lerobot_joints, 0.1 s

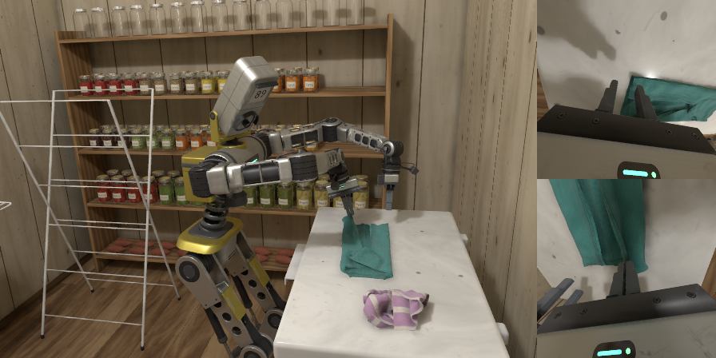R joints 98 -10 -100 80 -96 78 -12, 422 142 914, 28 4 -96, -93 -23 -28, 2. L joints 100 37 -107 71 -69 78 40, 548 213 922, -1 -18 -98, 16 -97 18, 31. Torso joints 368. Base. Camera 724 -1401 1535, -35 89 -30, 93 36 -4
{"right_j1.pos": 98.1, "right_j2.pos": -10.3, "right_j3.pos": -99.8, "right_j4.pos": 79.6, "right_j5.pos": -96.4, "right_j6.pos": 78.2, "right_j7.pos": -12.2, "right_grip.pos": 2, "left_j1.pos": 100.4, "left_j2.pos": 36.8, "left_j3.pos": -107.0, "left_j4.pos": 70.7, "left_j5.pos": -69.2, "left_j6.pos": 77.9, "left_j7.pos": 39.7, "left_grip.pos": 28, "t1.pos": 367.6, "forward.pos": 0.0, "left.pos": 0.0, "turn_left.pos": 0.0}

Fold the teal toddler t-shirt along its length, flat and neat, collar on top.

{"right_j1.pos": 96.4, "right_j2.pos": -11.4, "right_j3.pos": -100.4, "right_j4.pos": 75.4, "right_j5.pos": -96.5, "right_j6.pos": 77.0, "right_j7.pos": -13.5, "right_grip.pos": 2, "left_j1.pos": 100.4, "left_j2.pos": 36.9, "left_j3.pos": -107.1, "left_j4.pos": 70.8, "left_j5.pos": -69.2, "left_j6.pos": 77.8, "left_j7.pos": 39.8, "left_grip.pos": 28, "t1.pos": 367.6, "forward.pos": 0.0, "left.pos": 0.0, "turn_left.pos": 0.0}
